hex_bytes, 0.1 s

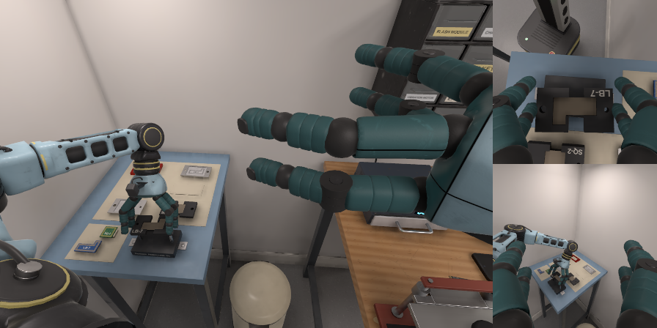R 59 83 165, -68 10 73, 72 -10 69, 112, tips 19 -66 131, 19 66 131, -19 66 131, -19 -66 131. L -238 503 364, 0 85 -52, -100 1 1, 92, tips 19 54 131, 19 -54 131, -19 -56 131, -19 56 131. Base. Camera 582, 0 64 77, 100 0 0

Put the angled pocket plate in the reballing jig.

8008008008008008000008008008008008008008008008008008008007FC80080D7F57F980B2EB80080080080080080080080D800800800800800800800
